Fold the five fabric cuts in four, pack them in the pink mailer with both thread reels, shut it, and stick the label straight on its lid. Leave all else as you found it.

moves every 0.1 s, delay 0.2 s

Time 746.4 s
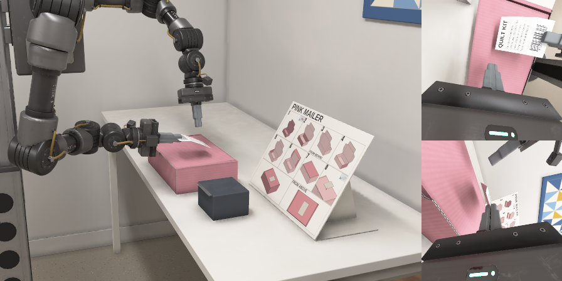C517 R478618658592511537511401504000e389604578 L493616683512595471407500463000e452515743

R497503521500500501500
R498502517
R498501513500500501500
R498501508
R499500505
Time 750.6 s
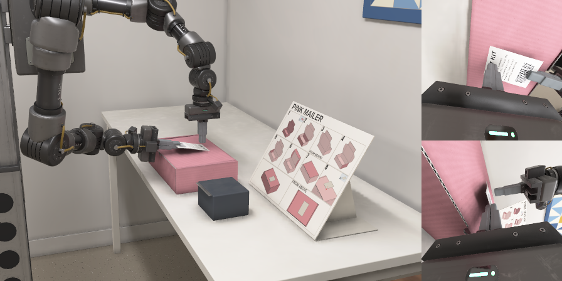C517 R477629671593515534514401505000e391604591 L496629680500600500407500462000e460523714

L500500500
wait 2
L500501500
L500504500
L500506500
L501508500
L501509500
L501510500
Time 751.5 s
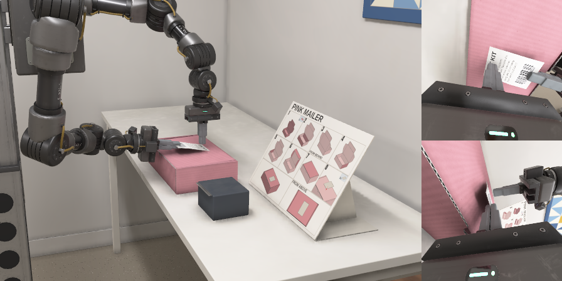C517 R477629671593515534514401505000e391604591 L496631679500600500407500462000e460525714

L501509500
L501507500
L500506500
L500504500
L500503500500501500500
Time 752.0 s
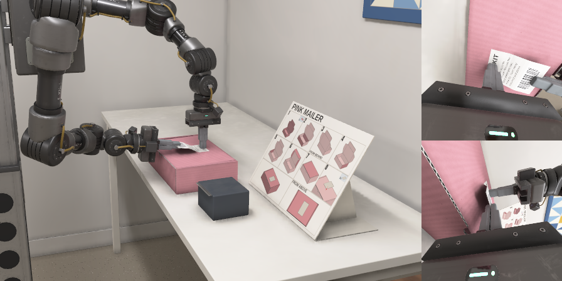C517 R477629671593515534514401506000e391604591 L496634679500600500407500462000e460527712

hold
L500502500
hold
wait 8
R499500500500500500514
hold
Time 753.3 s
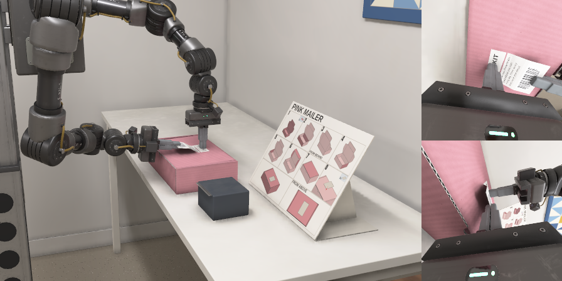C517 R477629671593515534514401506000e391604591 L496634679500600500407500463000e460527712

hold
hold
hold
hold
hold
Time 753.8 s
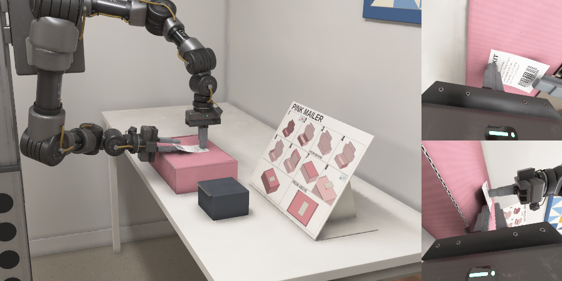C517 R477629671593515534514401506014e391604591 L496634679500600500407500463000e460527712

hold
R500499500
R499499499
R497499498
R495498498
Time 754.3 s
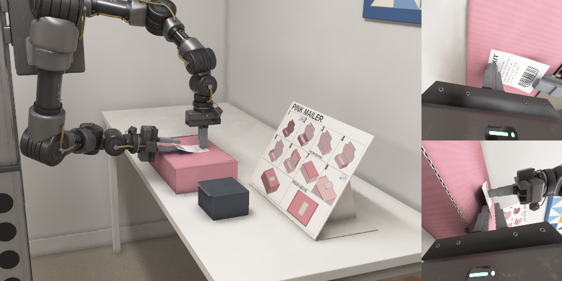C517 R476629671593515534514401506014e391604591 L496634679500600500407500463000e460527712

R492498497
R491499496500501501500
R490499495500501502500
R490500496499500503500
R490501496499500503500
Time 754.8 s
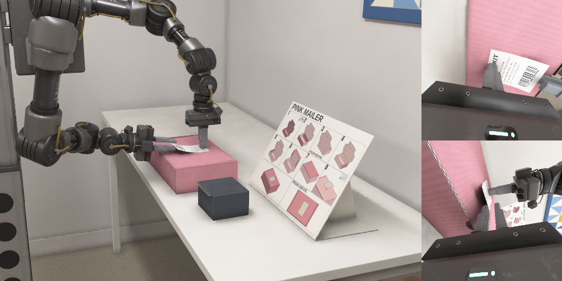C517 R472628669593517534516401506014e388603589 L496634679500600500407500463000e460527712

R491501497499500504500
R492502497499500504500
R493502497498500504500
R494503497498500504500
R495502498499500504500
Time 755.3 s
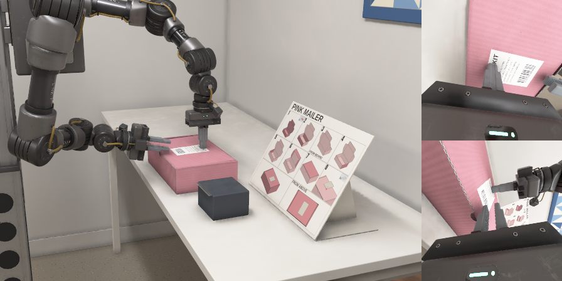C517 R468629668591523533521403508014e384602587 L496634679500600500407500463000e460527712

R496502499499500503500
R498501499
R499501499500500501500
hold
hold
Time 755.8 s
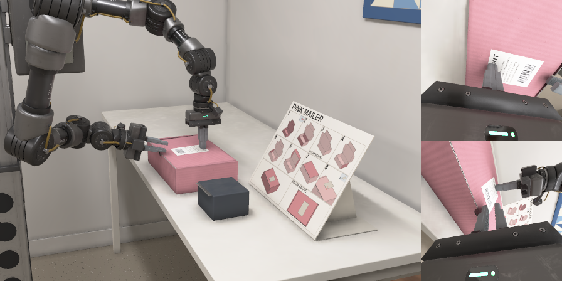C517 R466629667590527533525404509014e382602587 L496634679500600500407500463000e460527712

hold
R501501500
R501503500
R501504500
R500505500
R500504500
R500504501
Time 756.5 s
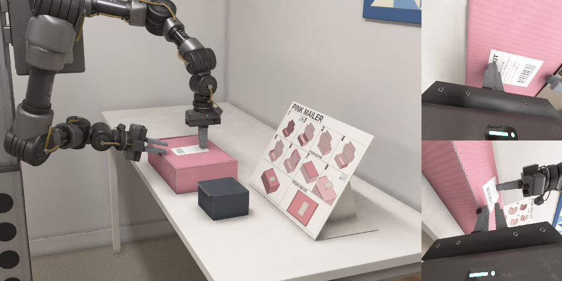C517 R466631667590527533526404509014e382602587 L496634679500600500407500463000e460527712

R500504501 L500503500
L500503500500500500500
hold
hold
L500502500
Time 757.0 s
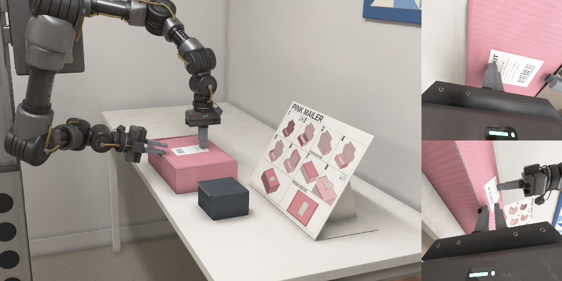C517 R466631667591526533525404509013e383602587 L496634679500600500407500463000e460527712

hold
hold
R500502501 L500503500
hold
L500502500
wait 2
L500503500
R500503501 L499503500
L498503499
L497502499
L495502498
L493503497
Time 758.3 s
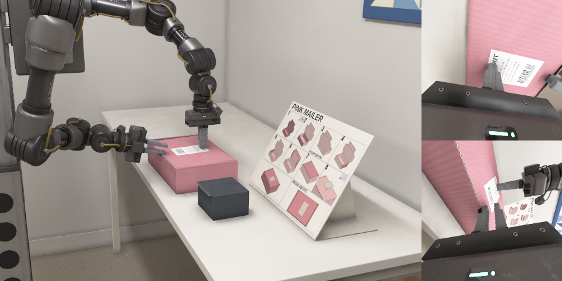C517 R466631667591526533525404509013e382602587 L496634679501600500407501463000e460527713

L492503497
L490503496
L489503496
L488503495
L488503495
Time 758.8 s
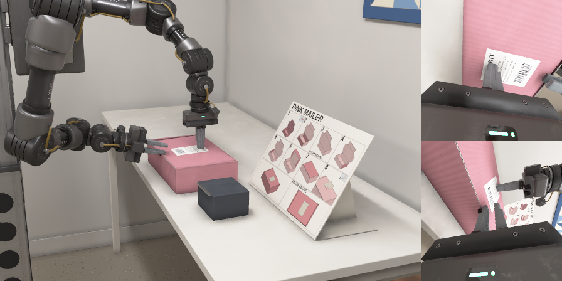C517 R466631667591526533525404509013e382602587 L493634678501600500407501463000e459527714

L488503495
L488503495
L488503496
L488503496
L488503496
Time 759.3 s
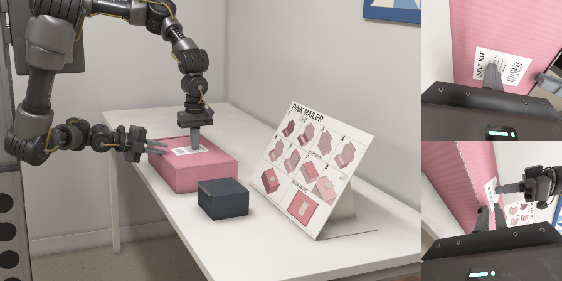C517 R466631667591527533525404509013e382602587 L488634676501600501407501463000e459527715

L488503495
L488502495
L488502495
L488502496
L489503496
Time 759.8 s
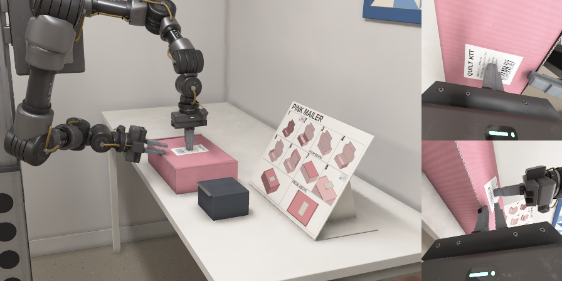C517 R466631667591527533525404509013e382602587 L484634674501600500407501463000e459527716

L489503496
L489502495
L488502495
L489503496
L490503496
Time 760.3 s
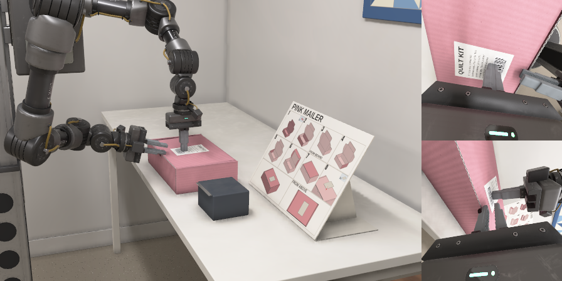C517 R466631667591527533525404509013e382602587 L479634672501600500407501463000e459527716

L490503496
L491502497
L491502497
L493502498
L495502498
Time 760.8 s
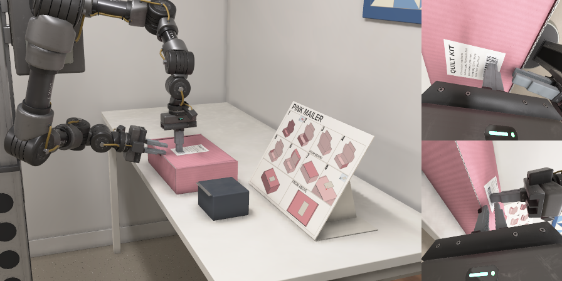C517 R466631667591527533525404509013e382602587 L476635671501600500407501463000e459528717

hold
hold
L498503499
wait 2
L498502500
hold
L498502501
L497502502
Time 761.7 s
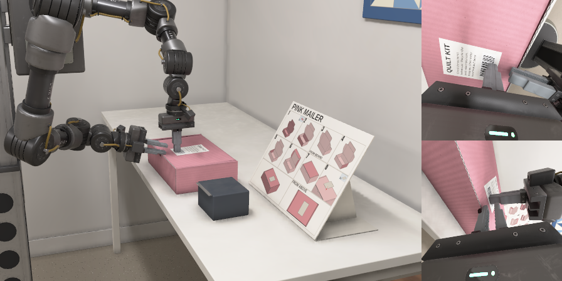C517 R466631667591527533525404509013e382602587 L475635671501600500407501463000e459528717

L496502504
L495502506
L495502509
L495502511
L496502512
R501503500499500501500 L497502512
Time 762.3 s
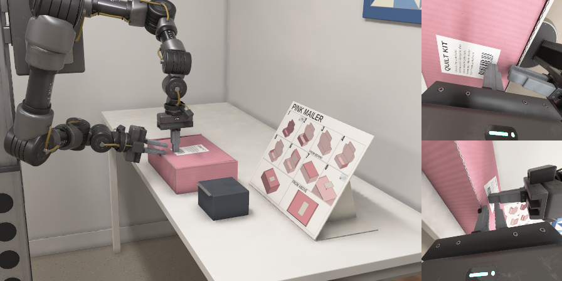C517 R466631667591526533525404509013e382602587 L473635673501600500407500463000e458528720

L501502512
L505503512
L509502511
L512502510
L513502508
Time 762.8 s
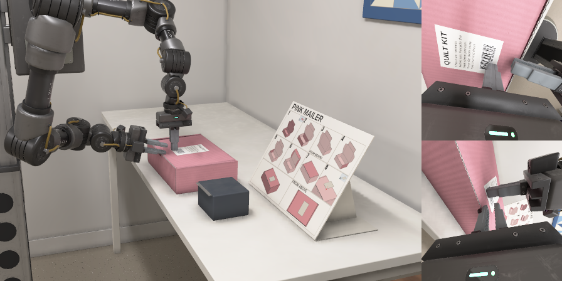C517 R466631667590526533525404509013e383602587 L473634676500600499407500463000e458527723

L514502507
R500504499 L513502506
L514502506
L515502506
L514502506
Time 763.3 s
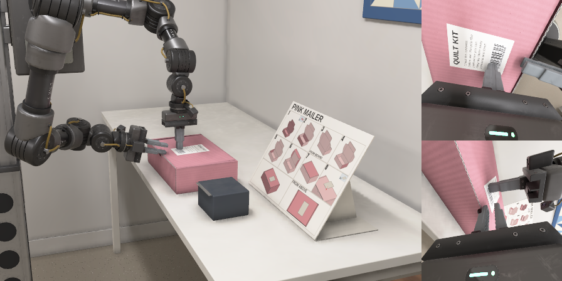C517 R466631667591526533525404509013e383602587 L477634679499600500407499463000e458527723

L515502507
L514502506
L514502506
L513502506
L514502506
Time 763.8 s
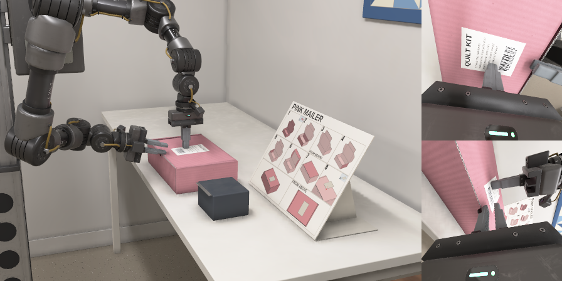C517 R466631667591526533525404509013e383602587 L483634681499600500407499463000e458527722

L513502506
L514502506
L513502506
L513502506
L513502505
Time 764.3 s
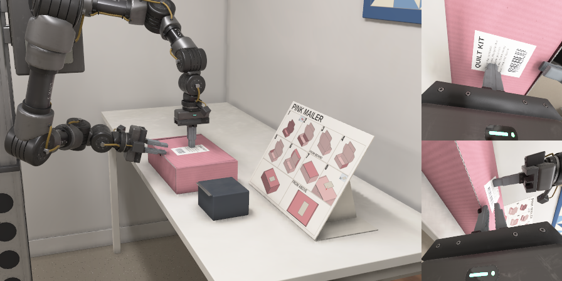C517 R466631667591526533525403509013e383602587 L488634683499600500407499463000e458527721

L513502502
L513502500
L512503497
L509502493
L507502490
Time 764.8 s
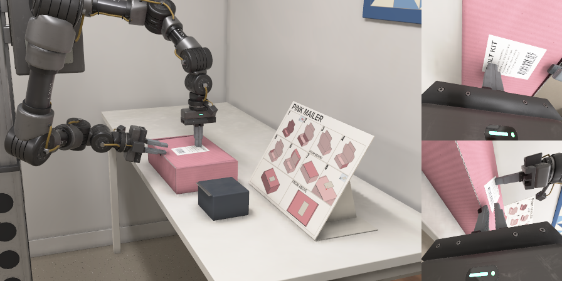C517 R466631667591526533525404509013e383602587 L493634684500600500407500463000e459527718

L506502488
L505502487
R499503500 L505502487
L505502486
L505502486
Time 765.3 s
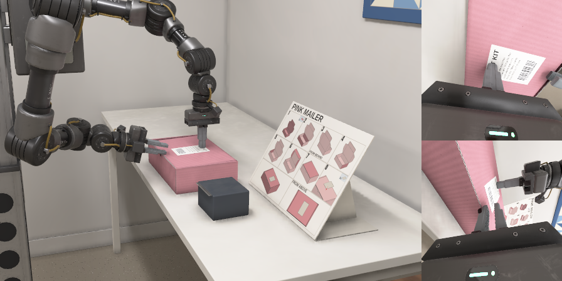C517 R466631667591526533525404509013e383602587 L496634681500600501407500463000e459528713

L504502487
L503502487
L501502487
L497502488
L493502489
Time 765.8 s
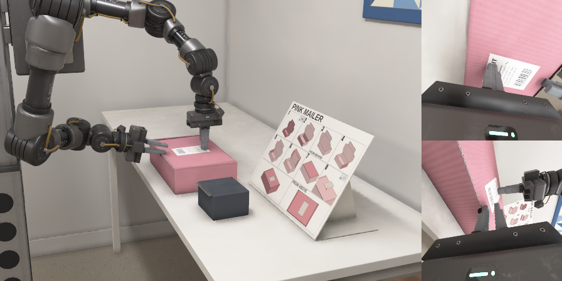C517 R466631667591526533525404509013e382602587 L498634675500600501407500463000e460529707

L490503491
L488502493
R500503501 L487502494
L487502495
L488502496
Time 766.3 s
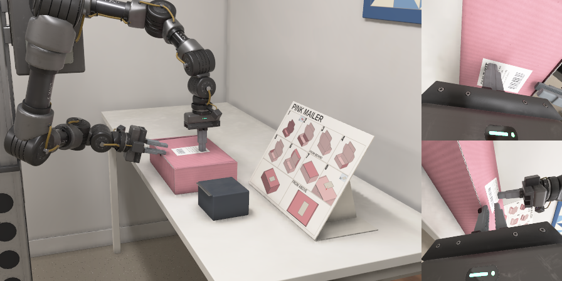C517 R466631667591527533525404509013e382602587 L494634671501600500407501463000e460529708

L488502496
L488502496
L487502496
L488502496
L488502496
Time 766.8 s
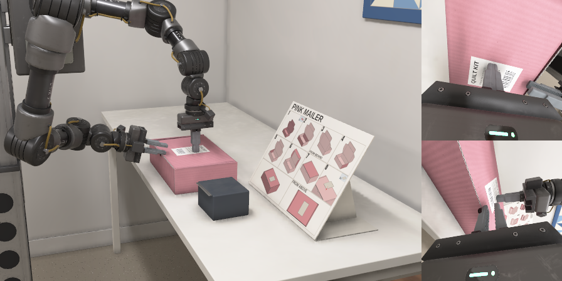C517 R466631667591527533525404509013e382602587 L489634669501600500407501463000e460529709

L488502495
L488502495
L488502495
R501502501 L489502495
L488502495
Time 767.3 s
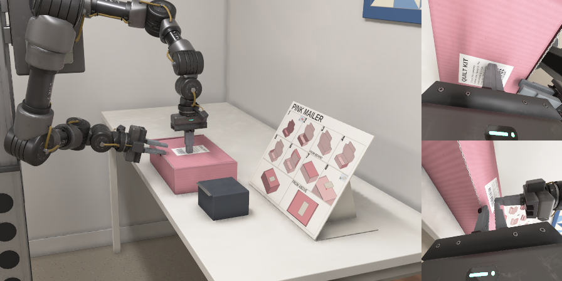C517 R466631667591527533525404509013e382602587 L484634667501600500407501463000e460529710

L489502495
R500503501 L489502496
L490502497
L491502498
L493502499
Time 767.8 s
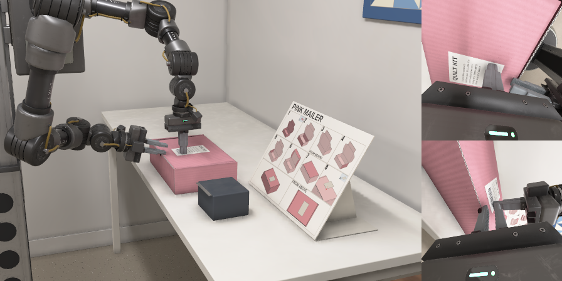C517 R466631667591527533525404509013e382602587 L479634665501600500407501463000e459529711

L494502500
L494502500
hold
hold
L498503501
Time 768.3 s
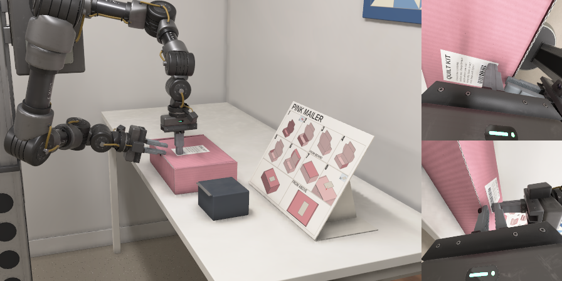C517 R466631667591527533525404509013e382602587 L477635664501600500407501463000e459529711

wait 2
R500500501 L498500501
R499496500 L498496501
R498489500 L499490501
R498483498 L501484501
R498480495500499501500 L500481501
